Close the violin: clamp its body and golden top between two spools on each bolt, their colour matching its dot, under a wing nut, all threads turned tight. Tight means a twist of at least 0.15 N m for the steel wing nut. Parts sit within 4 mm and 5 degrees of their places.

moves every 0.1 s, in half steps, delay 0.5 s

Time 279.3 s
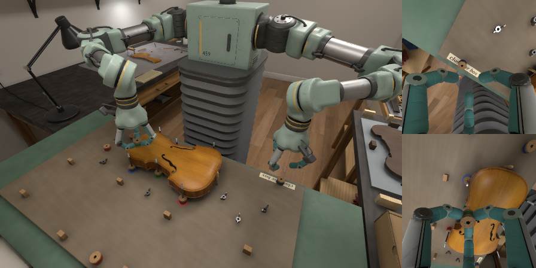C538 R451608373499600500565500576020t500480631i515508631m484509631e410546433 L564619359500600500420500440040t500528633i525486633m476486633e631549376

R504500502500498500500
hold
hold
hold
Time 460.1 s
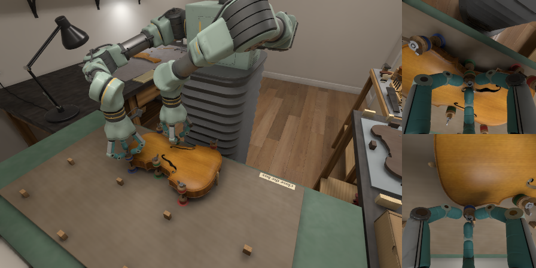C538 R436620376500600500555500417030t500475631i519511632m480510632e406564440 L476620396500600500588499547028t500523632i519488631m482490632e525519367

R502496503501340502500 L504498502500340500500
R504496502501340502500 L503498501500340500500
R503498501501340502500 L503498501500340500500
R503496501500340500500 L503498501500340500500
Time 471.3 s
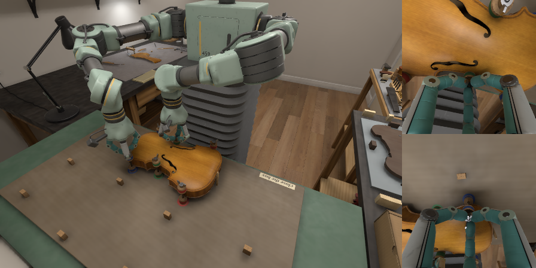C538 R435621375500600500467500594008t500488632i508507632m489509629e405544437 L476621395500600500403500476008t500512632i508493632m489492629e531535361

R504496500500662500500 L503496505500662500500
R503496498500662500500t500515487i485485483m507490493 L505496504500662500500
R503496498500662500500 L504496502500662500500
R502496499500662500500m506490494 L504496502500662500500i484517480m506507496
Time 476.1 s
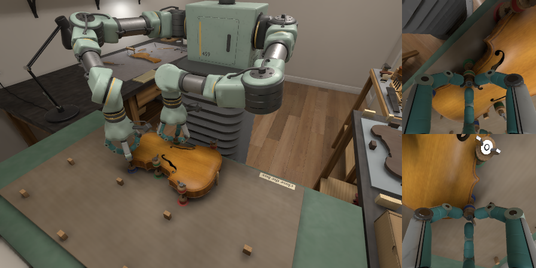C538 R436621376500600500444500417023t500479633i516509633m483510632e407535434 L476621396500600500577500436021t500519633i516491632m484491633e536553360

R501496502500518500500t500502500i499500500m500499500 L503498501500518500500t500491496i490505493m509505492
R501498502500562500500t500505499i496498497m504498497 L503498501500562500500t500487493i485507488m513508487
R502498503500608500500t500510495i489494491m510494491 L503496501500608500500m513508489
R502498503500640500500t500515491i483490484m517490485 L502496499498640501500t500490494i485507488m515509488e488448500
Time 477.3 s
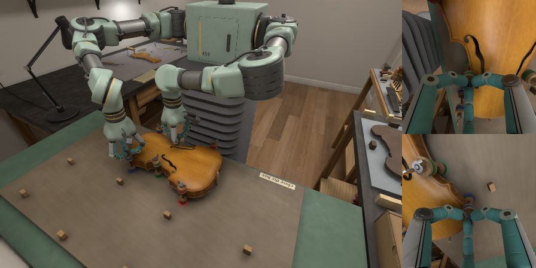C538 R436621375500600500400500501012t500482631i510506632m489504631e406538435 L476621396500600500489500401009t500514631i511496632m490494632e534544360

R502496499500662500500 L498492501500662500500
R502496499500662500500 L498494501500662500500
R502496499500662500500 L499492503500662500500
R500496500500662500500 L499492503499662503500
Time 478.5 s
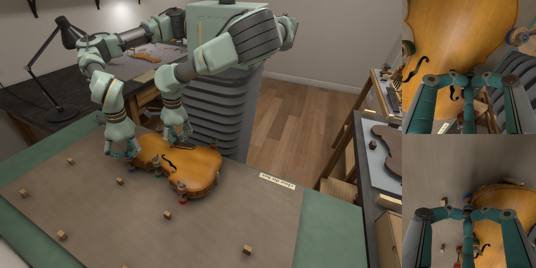C538 R436621375500600500587500549011t500482631i510506632m489504631e405552438 L476621395500600500460500592009t500514631i511496632m490494632e527526364

R500494504500644500500t500507496i488493491m512495492 L504492502500642500500t500493495i489505491m512507491
Rt500501500i498499499m502499499 Lt500499499i498501499m502501499
R502494503500544500500t500499500i501500500m499500500 L503492501500544500500t500501500i501499500m499500500
R502494503501508502500t500497500i502501500m498501500 L503492501500508500500t500503500i502499500m498499500
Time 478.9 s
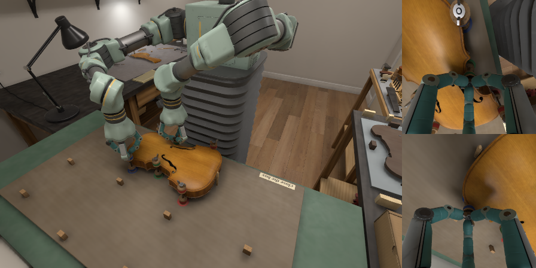C538 R436621375500600500594500465011t500482631i510506632m489504631e405558439 L476621396500600500545500590009t500514631i511496632m490494632e525521366

R504496502501494502500t500495500i503501500m496502500 L503492501500494500500t500503499i503498499m497498499
R504496502500488500500t500493500i508504499m492505500 L503494501501488502500t500506500i507495500m494496500
R503496501500470500500t500491501i512506500m489507501 L504496500501470502500t500512501i511492500m489494500
R503496501498428501500t500496501i510505500m491507501 L503498501500428500500t500509501m491495501
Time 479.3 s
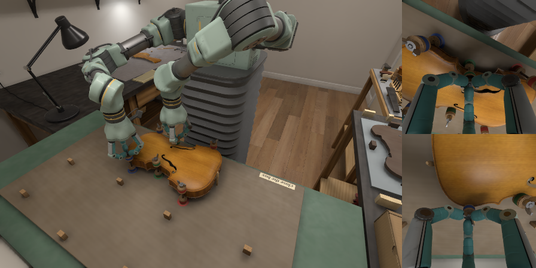C538 R436621375501600500549499413012t500482631i510507633m489504632e406563439 L476621396500600500592500540010t500515632i511496632m489494632e524519368

R503496501498386501500e497478495 L504498502500388500500t500505500
R503496501498358501500i502501500 L504498502500358500500i502498501e507518491
R501496502500346500500 L504498502500346500500
R501496502501342502500 L503498501500342500500
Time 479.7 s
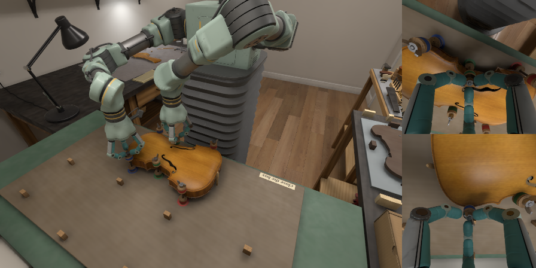C538 R436620376500600500550500414023t500476631i515509632m484507632e406563439 L476620396500600500591500542020t500520632i516493632m485491632e524518368

R503496501501340502500 L503498501500340500500
R504498502500340500500 L503498501500340500500
R504496502500340500500 L503498501500340500500
R503496501500340500500 L503498501500340500500
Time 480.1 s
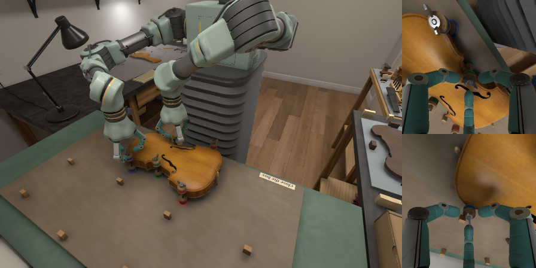C538 R436620375500600499589500455037t500474632i523513633m477513633e405560439 L476620396500600500553500584037t500527632i523487632m478487632e525520367

R503496501498340501500 L502498503500340500500
R503498501498340501500 L501496502498338501500
R501498502498340501500 L504498502500338500500
R502498503500340500500 L503498501498340501500
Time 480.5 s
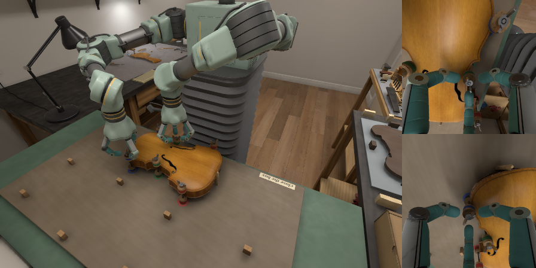C538 R436620375500600500592500539037t500474632i523513632m477513633e405554438 L476620396500600500471500596037t500527632i523487633m478487632e527523365

R501496502500340500500 L503498501500340500500e513534490
R503496501500340500500 L503498501500340500500
R503496501500340500500 L503498501500340500500
R503496501498340501500 L501498502500340500500
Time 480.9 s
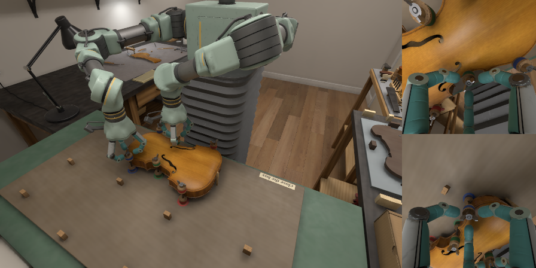C538 R436620375500600500531500595037t500474632i523513632m477513633e404548437 L476620396500600500408500540037t500527632i523487633m478487632e529528363

R501496502498338501500 L502498503500340500500
R502496503498338501500 L501498502500338500500
R502496503501340502500 L503498501500338500500
R504498502501340502500 L503498501500338500500
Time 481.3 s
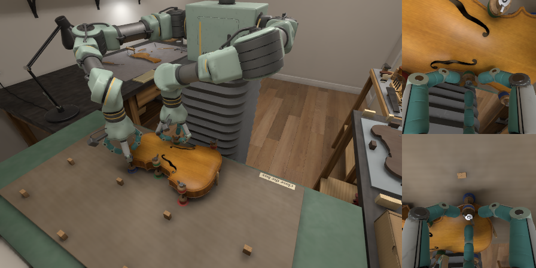C538 R436620375500600500447500585037t500474632i523513632m477513633e405543436 L476620396500600500410500456037t500527632i523487633m478487632e531533361

R503498501501340502500 L503498501500340500500
R503498501500340500500 L504498502500340500500
R501496502500358500500 L504498502500358500500
R501496502500402500500 L502498503500402500500
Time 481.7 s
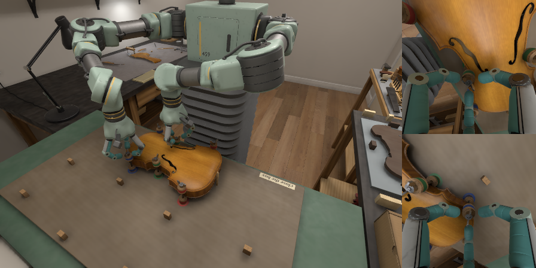C538 R436620375500600499401500514037t500474632i523513632m477513633e405539436 L476620396500600500476500403037t500527632i523487633m478487632e533540360

R501496502500446500500
L501498502
L501496502500494500500
hold
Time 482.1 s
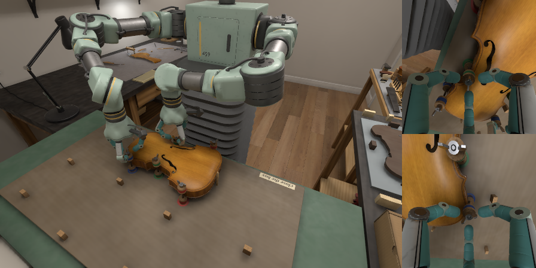C538 R436620375500600500424500434037t500474632i523513632m477513633e407536434 L476620396500600500558500419037t500527632i523487633m478487632e535548360

R504498502
R504500502500498500500t500501500i499500500m501500500 L503498501t500499500i499500499
R504502502500488500500 L503502501
R501504502500482500500t500505500i496498500m505498500 L503504501t500494500i495502499m504502500
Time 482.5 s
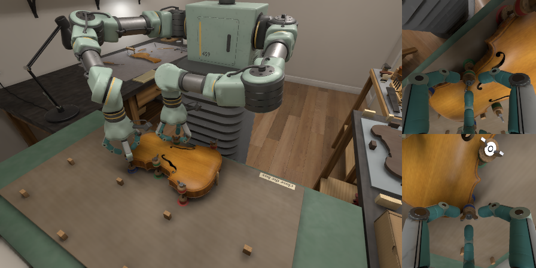C538 R436620375500600500450500414037t500474632i523513632m477513633e407534434 L476620396500600500581500441037t500527632i523487633m478487632e536552360

R501504502i496497500 L503504501i496502500
Rt500504500i496497500m504497500 Lm504502500
Rt500503500i496497500m504497500 Lt500497500i496502500m504503500
Rt500503500i496498500m504497500 Lt500498500i496502500m504503500
Rt500503500i496498500m505497500 Lt500497500i496502500m504503500
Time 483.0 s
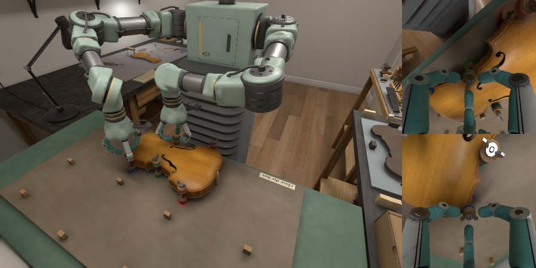C538 R436620375500600500451500413036t500474632i522513632m477513633e407534434 L476620396500600500581500441036t500526632i523487632m478487632e536552360

Rt500503500i496498500m505497500 Lt500497500i496502500m504502500
Rt500504500i496498500m505497500 Lt500496500i496503500m504502500
Rt500504500i499500500m505497500 Lt500496500i496503500m505502500
Rt500499500i501501500m505497500 Lt500501500i496503500m501500500
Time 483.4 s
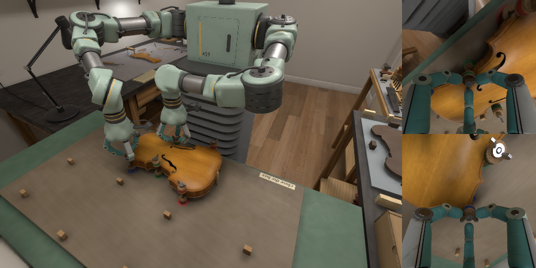C538 R436621375500600500457500410026t500479632i518510633m482510633e407534434 L476621396500600500581500441026t500521632i518489632m482489633e536552360

Rt500503497i494496496m506497495 Li496502500
Rt500508494i487493491m512493490 Lt500496497i494503496m506503495
Rt500511493i485492489m514492487 Lt500490494i489507490m513507490
Rt500510494i486493490 Lt500488493i487508488m515508488
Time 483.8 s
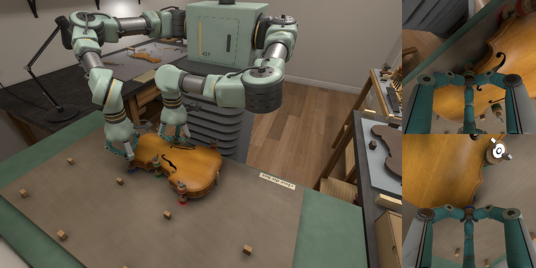C538 R436621375500600500457500410016t500482633i514508633m487507633e407535434 L476621396500600500581500441017t500517633i514492632m486492633e536552360

Rm515492489 Lm514507490
Rt500508496i486495491 Lt500490494i486508489m515507489
hold
Lt500492494i487507490m513506490
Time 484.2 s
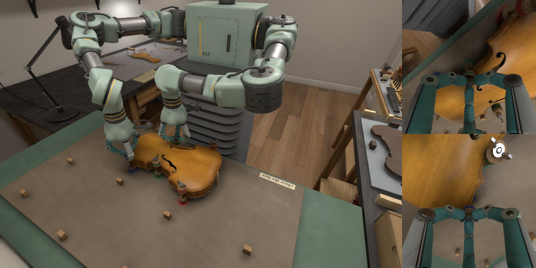C538 R436621375500600500457500410011t500484632i512506631m490506632e407535434 L476621396500600500581500441014t500517632i511494633m487493633e536552360

hold
Lt500490493i485508488m515507488
Lt500489492i483509486m517508486
Ri485496490m515492488 Li484509487
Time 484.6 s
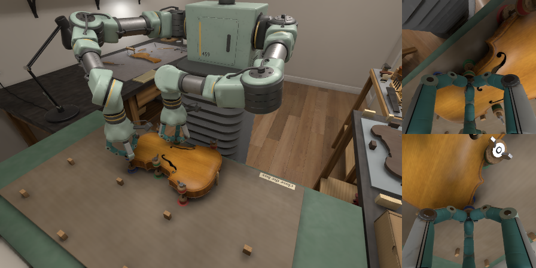C538 R436621375500600500457500410009t500487631i512504631m490506632e407535434 L476621396500600501581500441009t500514631i511494631m489495632e536552360

R502496503500522500500 L503496501498522501500t500492494i487508490m514506489
R502496503500552500500 L501496502498552501500t500491493i486509488m515507488
R502496503500580500500 L501496502498580501500t500492494i487508490m514506489
R502496503500596500500 L503496501500596500500t500491494i486509489m515506488
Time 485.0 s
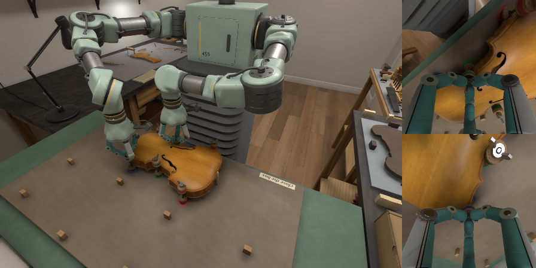C538 R436621375500600500457500410009t500487631i512504632m490506632e407535434 L476621396500600501581500441009t500513631i511494631m489495632e536552360

R502496503500602500500 L503496501500602500500t500492494i487508490m514505489
R501494502500604500500i484497489m515491487 L503496501500602500500
R503494501500606500500t500508494i482496487m517490485e497524502 L503496501498602501500t500491493i486509489m515506488e488458503
R501494502500606500500t500507495i483497488m515491487 L503496501498602501500i485509488m516506487
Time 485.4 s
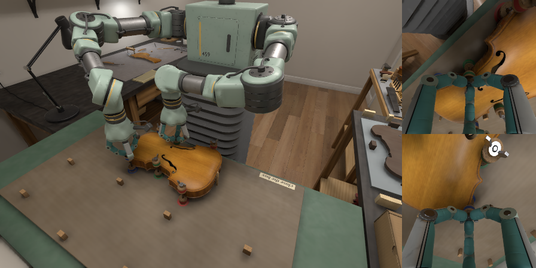C538 R436621375500600500449500414009t500487631i512504632m490506632e407535434 L476621396500600500575500434009t500513631i511494631m489496632e535552360

R501494502498606501500m516491487 L503496501498604501500i486509489m516506488
R502494503498604501500t500506495i484498489m515492488 L503496501500604500500t500490492i484510487m517506486
R502494503498604501500t500508495i483497488m516491487 L503496501500604500500t500488491i483511485m519507484
R502494503500606500500t500509493i481496485m518490484 L503496501500604500500
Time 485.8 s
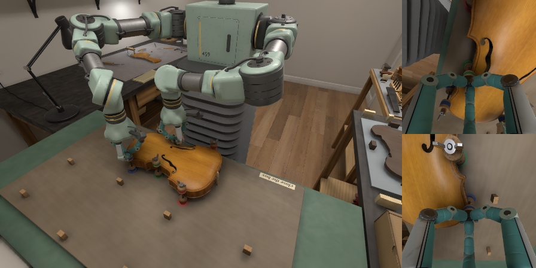C538 R436621375500600500413500451009t500488631i512504632m490506632e407536434 L476621396500600501532500405009t500513631i511494631m489496632e534547360

R501494502499606498500t500510492i479495483m520489482 L503494501498604501500
R501494502499606498500t500511492 L503494501498602501500
R503494501500604500500 L503494501498602501500m520507484
R503494501500604500500i479496483 L503494501500602500500
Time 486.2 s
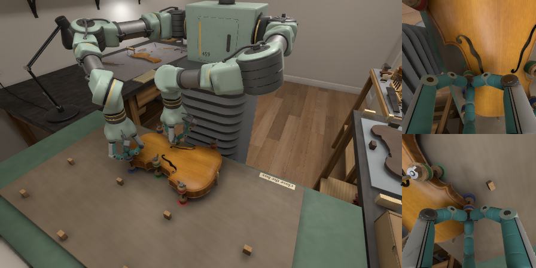C538 R436621375500600500400500506009t500487631i512504632m490506632e406540435 L476622396500600500477500403009t500513631i511494631m489496632e533541360

R503494501500606500500 L502494499501604502500
R501494502498606501500 L502494499501604502500
R501494502498606501500 L500494500501604502500
R502494503498606501500 L500494500500604500500
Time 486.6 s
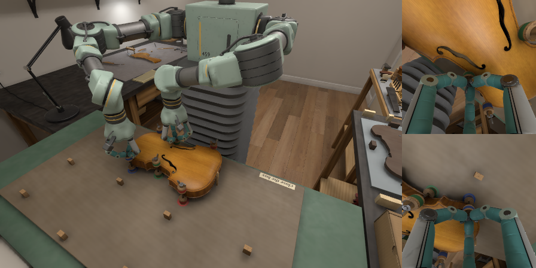C538 R436622375500600500419500559008t500488631i512504631m490506632e405542436 L476622396500600500429500430008t500512631i511493631m489496632e531536361

R502494503500606500500 L500494500500604500500
R502494503500606500500t500509493i478497483m519487481 L500494500498604501500
R502494503500606500500 L500494500499604503500
R502494503500606500500i477499483 L500494500501602502500
